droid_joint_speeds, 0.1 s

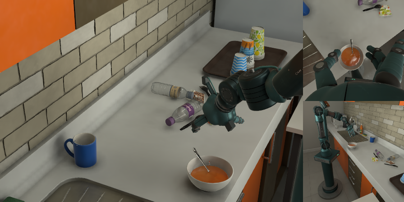R joints -47 -8 125 30 32 102, 405 199 224, 60 2 -80, 18 -98 11, 70, tips 0 -45 143, 35 101 130, 12 43 145, -12 43 145, -35 102 129. Camera -797 786 1042, 83 -28 -49, -31 -95 1

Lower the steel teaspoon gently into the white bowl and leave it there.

done
